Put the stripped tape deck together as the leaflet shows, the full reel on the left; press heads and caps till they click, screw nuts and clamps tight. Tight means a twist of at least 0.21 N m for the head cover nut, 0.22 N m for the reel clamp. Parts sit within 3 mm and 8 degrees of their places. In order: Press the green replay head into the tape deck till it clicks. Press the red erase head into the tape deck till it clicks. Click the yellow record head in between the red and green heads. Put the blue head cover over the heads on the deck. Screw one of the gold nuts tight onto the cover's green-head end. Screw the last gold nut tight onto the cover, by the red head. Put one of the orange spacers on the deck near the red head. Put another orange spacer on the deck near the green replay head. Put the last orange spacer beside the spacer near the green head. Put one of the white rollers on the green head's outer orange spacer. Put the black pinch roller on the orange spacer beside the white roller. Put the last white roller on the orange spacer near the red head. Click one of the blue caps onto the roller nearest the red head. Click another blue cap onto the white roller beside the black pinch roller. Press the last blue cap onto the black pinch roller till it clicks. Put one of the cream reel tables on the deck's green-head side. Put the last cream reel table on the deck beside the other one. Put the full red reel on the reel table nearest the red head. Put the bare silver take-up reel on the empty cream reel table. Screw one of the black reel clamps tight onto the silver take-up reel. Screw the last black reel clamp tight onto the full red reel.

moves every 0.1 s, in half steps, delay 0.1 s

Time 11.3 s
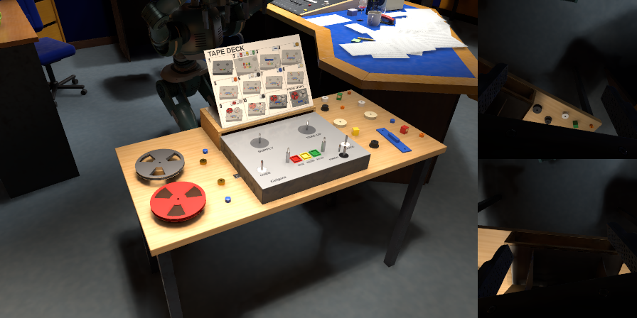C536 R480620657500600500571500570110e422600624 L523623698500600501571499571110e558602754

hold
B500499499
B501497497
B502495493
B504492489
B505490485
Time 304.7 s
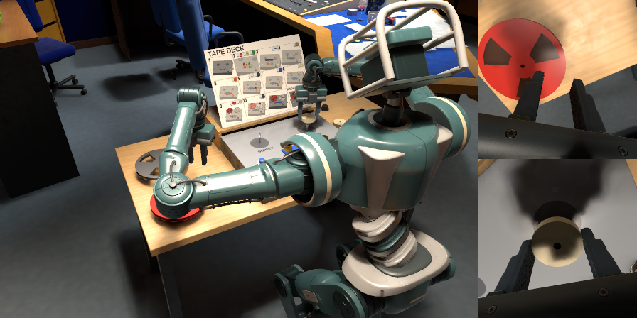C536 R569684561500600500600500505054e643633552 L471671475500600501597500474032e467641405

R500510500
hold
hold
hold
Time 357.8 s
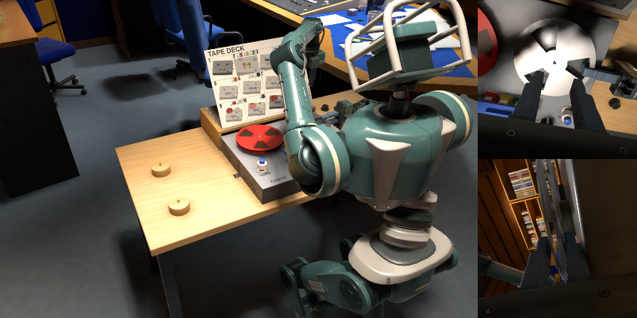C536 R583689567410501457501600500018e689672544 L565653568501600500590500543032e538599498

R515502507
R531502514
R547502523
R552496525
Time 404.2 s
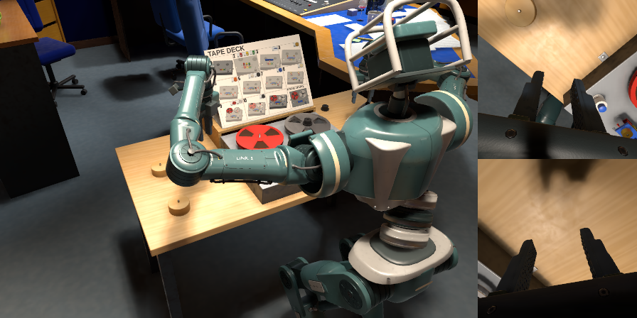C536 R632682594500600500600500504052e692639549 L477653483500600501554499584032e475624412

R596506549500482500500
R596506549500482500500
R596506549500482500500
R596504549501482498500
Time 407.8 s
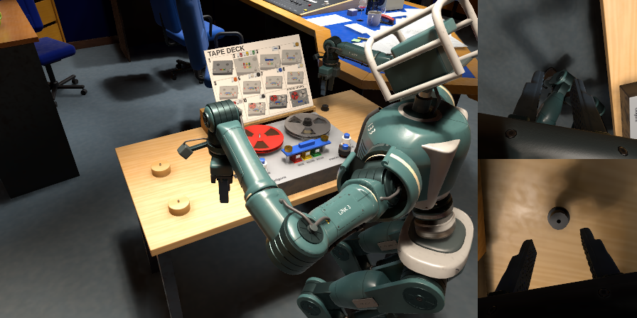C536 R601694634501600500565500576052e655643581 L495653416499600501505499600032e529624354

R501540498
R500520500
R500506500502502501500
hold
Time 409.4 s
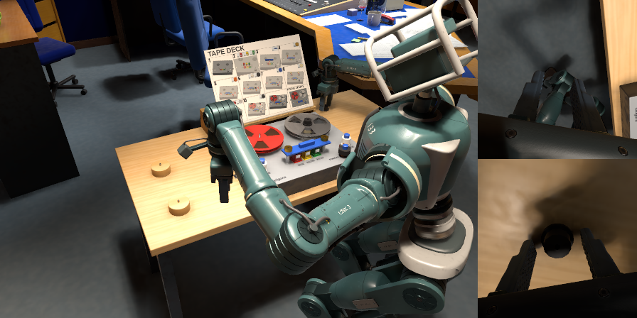C536 R602711634500600500565500576052e655648581 L495653416499600501505499600032e529624354

hold
R500498500500500500460
R500498500500500500460
R500500500500500500460
R500500500500500500460
R500500500500500500466
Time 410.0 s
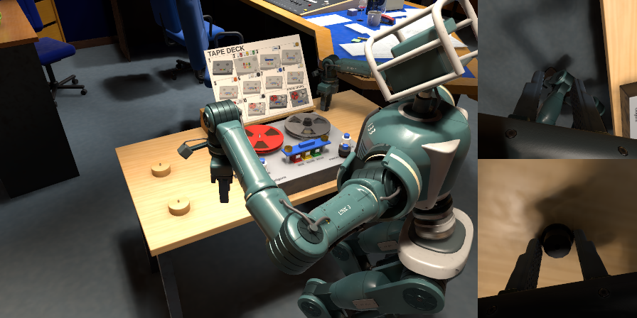C536 R602711634500600500565500576030e655648581 L495653416499600501505499600032e529624354

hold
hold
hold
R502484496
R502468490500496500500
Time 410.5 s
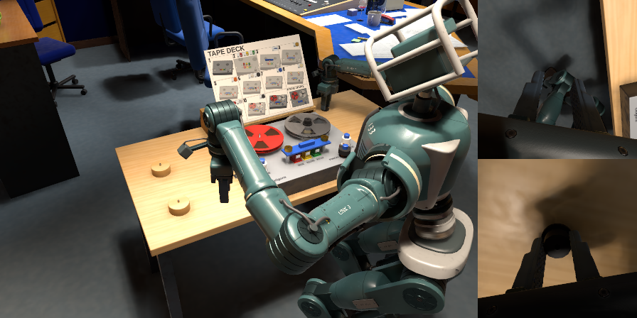C536 R602710634500600500565500576028e655648581 L495653416499600501505499600032e529624354

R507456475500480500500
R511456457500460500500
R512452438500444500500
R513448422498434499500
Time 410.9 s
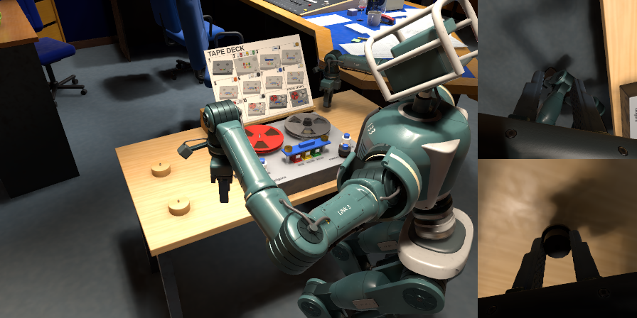C536 R603701627500600501549499587028e664645579 L495653416499600501505499600032e529624354

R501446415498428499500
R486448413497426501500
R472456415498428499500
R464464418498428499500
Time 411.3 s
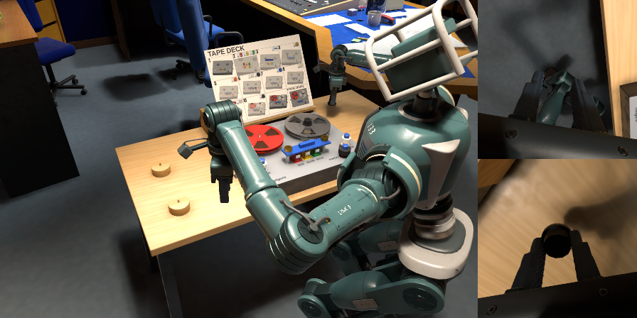C536 R602691609500600501500499600028e671642577 L495653416499600501505499600032e528624354

R454472422498426499500
R450478425498426499500e471492511
R444480429498428499500
R441480430498428499500
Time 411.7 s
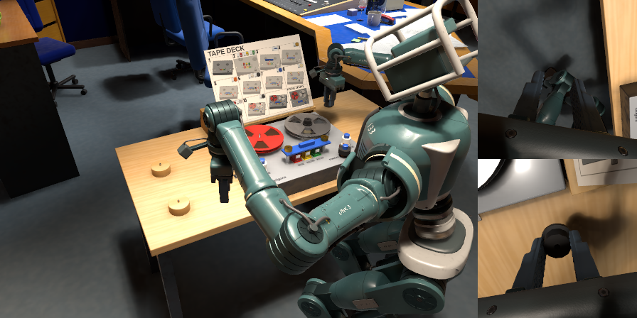C536 R593685593500600501448499586028e665641579 L495653416499600501505499600032e529624354

R438480433498428499500
R438480437499428502500
R435480440499428502500e435490508 Le502500501
R432482441500430500500
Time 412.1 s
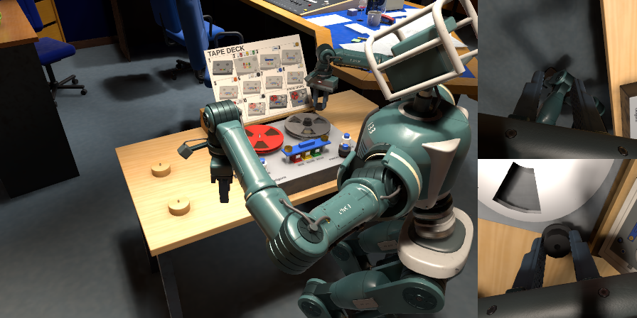C536 R580680579500600500412500547028e652640581 L495653416499600501505499600032e529624354

R429484442500428500500
R429488442500428500500
R428494446500428500500
R427498448499428502500
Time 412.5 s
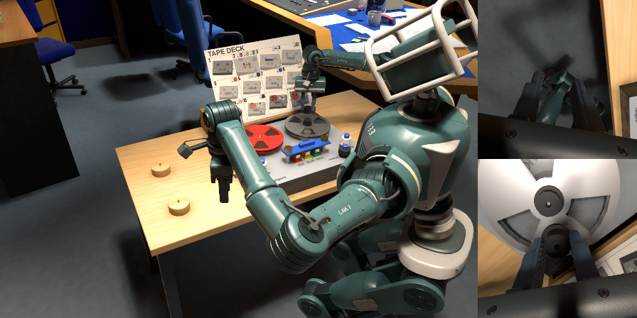C536 R565677567500600501400500496028e635639581 L495653416499600501505499600032e529624354

R427500448497428501500
R426500450500428500500
R425500451500428500500
R425498453500428500500
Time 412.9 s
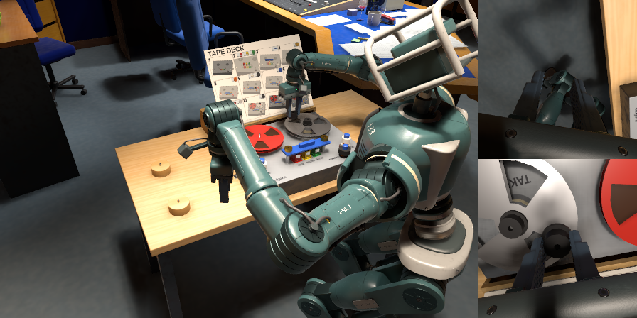C536 R549677556501600500416501446028e617639577 L495653416499600501505499600032e529624354

R425498453499428502500
R424498451499428502500
R425500451501428503500
R428500455502432501500
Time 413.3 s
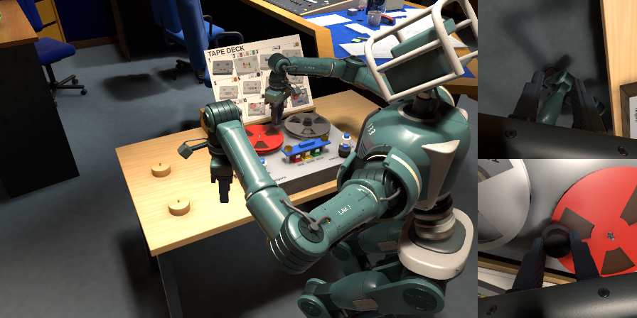C536 R533677546500600500455500411028e601638568 L495653416499600501505499600032e529624354

R440500462500442500500
R454504471500454500500
R472514483499472502500
R484522491499486502500
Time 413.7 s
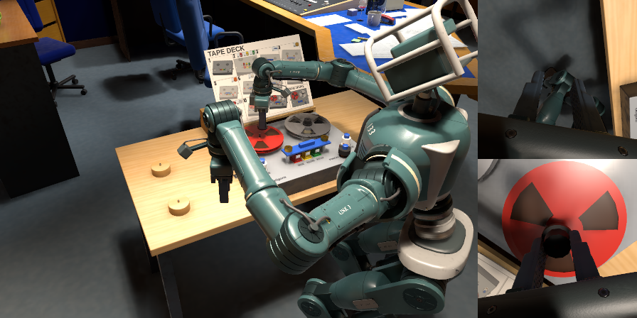C536 R522678538500600501492501400028e592637561 L495653416499600501505499600032e529624354

R495518498
R499508497
hold
hold
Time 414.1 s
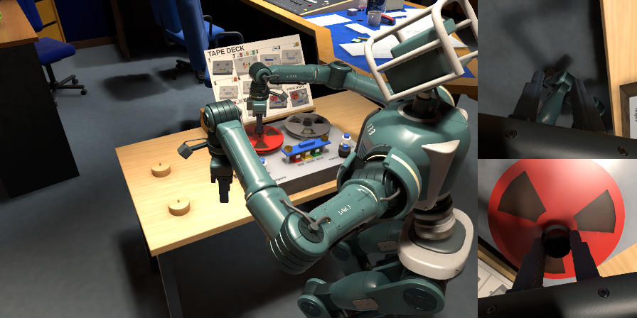C536 R521681537500600500496500400028e591638560 L495653416499600501505499600032e529624354

hold
R501508503
R503516503
R503518503
R500516500
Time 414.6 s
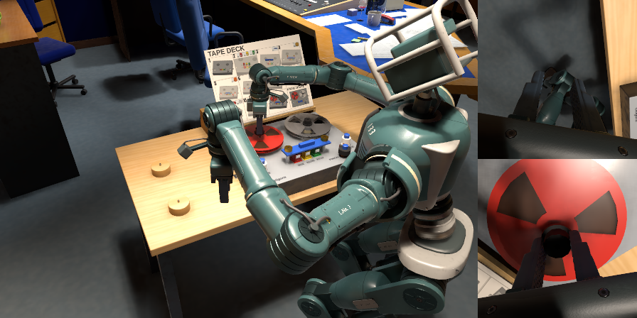C536 R521683538500600500496500400028e592640561 L495653416499600501505499600032e529624354

R500510500
hold
hold
hold
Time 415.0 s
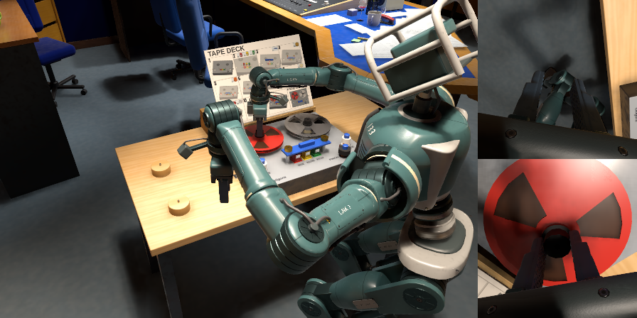C536 R521684538500600500496500400028e592640561 L495653416499600501505499600032e529624354

R500506500
R500510500500508500500
R500510500500544500500
R500506500500584500500
R500506500500606500500
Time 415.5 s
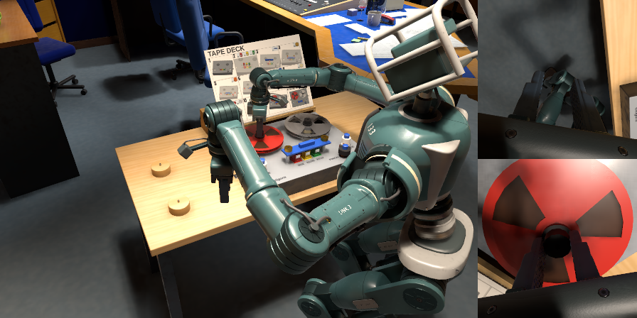C536 R521685538500600500475500403028e592641561 L495653416499600501505499600032e529624354

R500506500500612500500
R500506500500612500500
R500506500500610500500
R500506500500610500500
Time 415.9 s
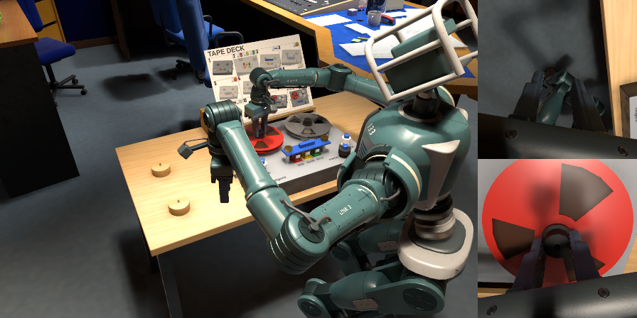C536 R521685538500600500413500450028e592641561 L495653416499600501505499600032e529624354

R500506500500612500500
R498506499500612500500
R498506499500612500500
R498506499500612500500
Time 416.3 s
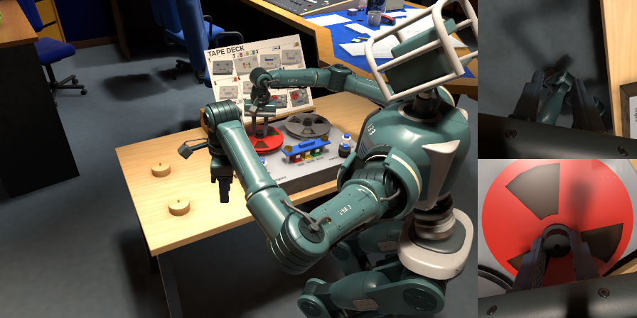C536 R521685538499600500404499528028e592642561 L495653416499600501505499600032e529624354

R498506499500612500500
R498506499500610500500
R498506499500612500500
R498506499500612500500
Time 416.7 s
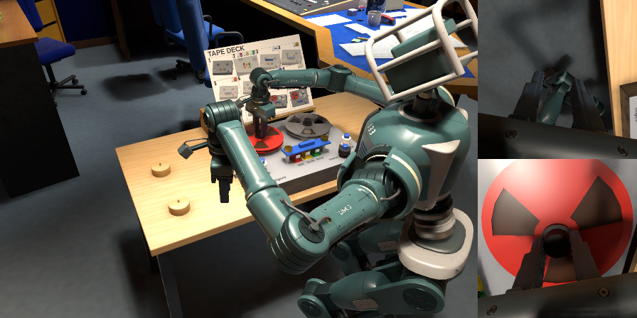C536 R521685538499600500454499589028e592642561 L495653416499600501505499600032e529624354

R497506501500612500500
R497506501500612500500
R497506501500612500500
R497506501500612500500
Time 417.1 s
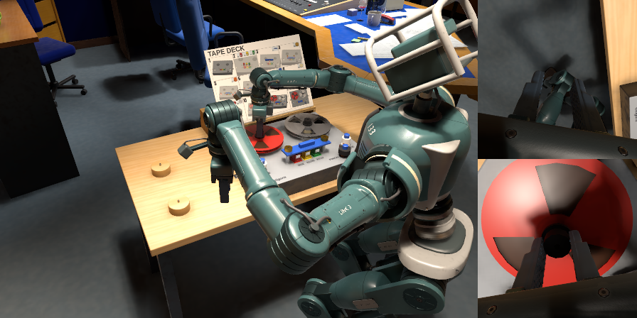C536 R521685538499600500532500595028e592643561 L495653416499600501505499600032e529624354

R497506501500612500500
R497506501500610500500
R497506501500612500500
R499506502500612500500
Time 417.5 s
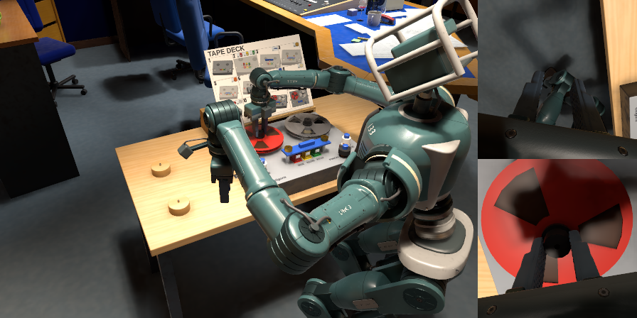C536 R521685538500600500590500543028e592644561 L495653416499600501505499600032e529624354

R499506502500612500500
R499506502500612500500
R499506502500612500500
R499506502500610500500
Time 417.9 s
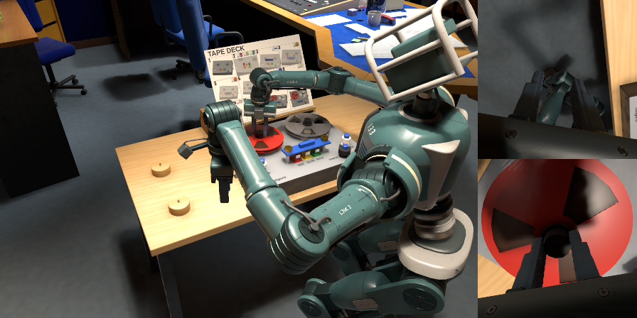C536 R521685538499600501593501464028e592645561 L495653416499600501505499600032e529624354

R499506502500604500500
R499506502500568500500
hold
R499506502500506500500
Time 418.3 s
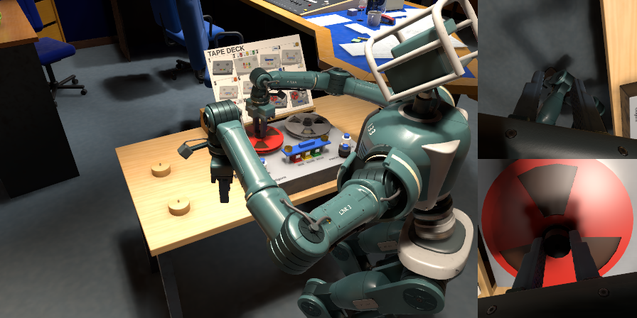C536 R521685538499600500558501419028e592645560 L495653416499600501505499600032e529624354

hold
hold
R499506502500500500515
hold
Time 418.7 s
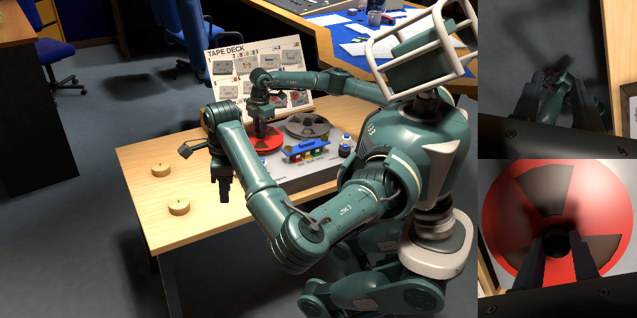C536 R521685538499600500557501418028e592645560 L495653416499600501505499600032e529624354

hold
hold
R501500498500494500500
R500500500500458500500
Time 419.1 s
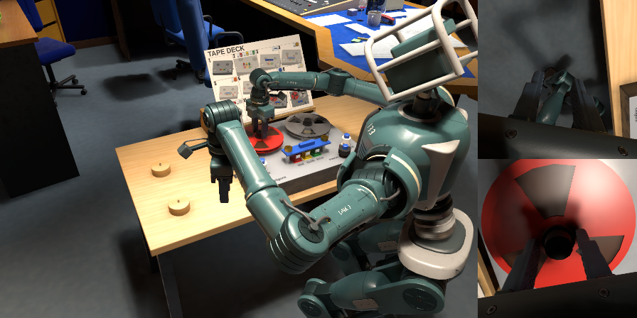C536 R521686538500600500558501418043e592645561 L495653416499600501505499600032e529624354

R500500500500418500500
R498498499500400500500
R498500499500396500500
R500500500500394500500
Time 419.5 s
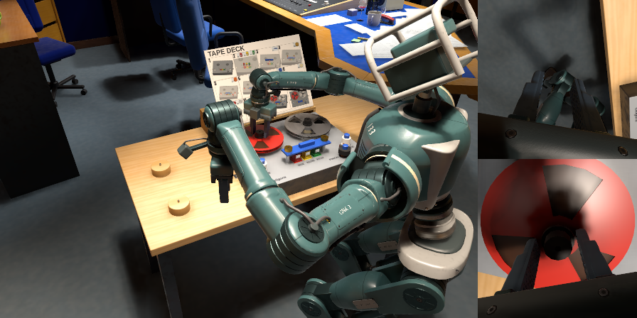C536 R521686538500600500593500463043e592644561 L495653416499600501505499600032e529624354

R500500500500394500500
R500498500500396500500
R500498500500396500500
R500500500500394500500
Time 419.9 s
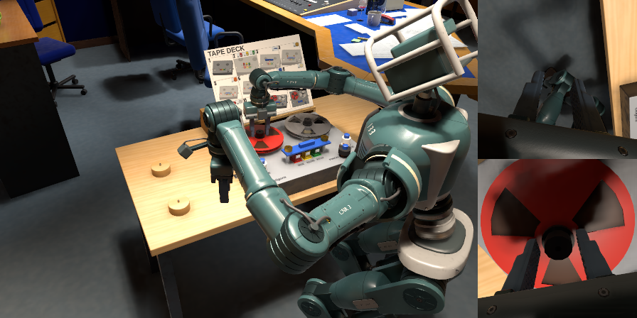C536 R521686538500600501593500538043e592643561 L495653416499600501505499600032e529624354

R500500500500394500500
R500500500500396500500
R500500500500394500500
R500500500500394500500
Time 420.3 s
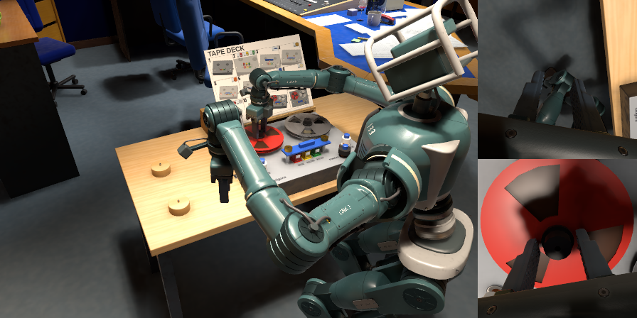C536 R521686538500600501540499592043e592643561 L495653416499600501505499600032e529624354

R500500500498396499500
R500500500498396499500
R500500500500394500500
R501498498500394500500
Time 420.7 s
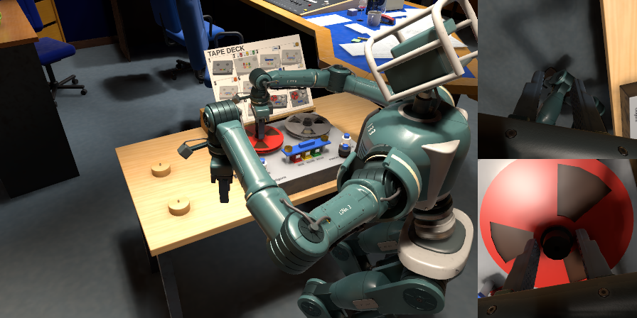C536 R521686538500600500466500594043e592642561 L495653416499600501505499600032e529624354

R500498500500394500500
R500500500500396500500
R500500500498396499500
R500500500498396499500
